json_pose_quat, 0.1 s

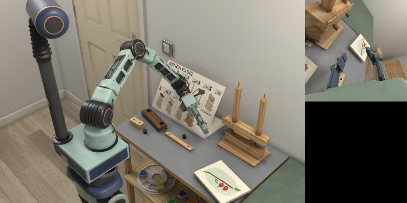R 518 -173 148, -21 -85 -49, -51 -34 79, 73. Base. Camera -599 -1084 1350, 53 61 -58, 74 -68 -4
{"arm": {"position": [0.518, -0.173, 0.148], "rotation": [0.502, 0.816, -0.283, 0.048], "gripper": 0.073}, "base": [0.000, 0.000, 0.000]}

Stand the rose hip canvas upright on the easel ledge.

{"arm": {"position": [0.501, -0.196, 0.129], "rotation": [0.521, 0.825, -0.218, 0.008]}}
